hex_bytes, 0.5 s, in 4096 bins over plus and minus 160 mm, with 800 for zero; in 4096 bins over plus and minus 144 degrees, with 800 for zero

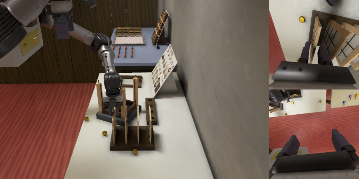R -239 211 866, 0 100 0, 7 0 -100, 94. L -115 683 1098, 0 100 0, 100 0 -1, 26. Base. Camera 854, -1 45 89, 100 2 0

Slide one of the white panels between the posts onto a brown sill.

8008008008008008000008017FE804800800800FFF800800800
